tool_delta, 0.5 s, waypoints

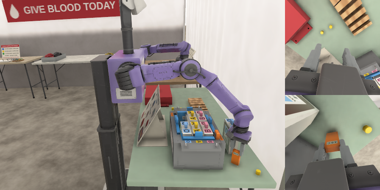R 450 644 816, 0 100 0, 70 0 -71, 35. L 306 408 1480, 0 100 0, 59 0 -81, 54. Base. Camera 724, -2 36 93, 100 5 0

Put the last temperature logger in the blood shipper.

R500500474500500500490 L500500500 B500500500
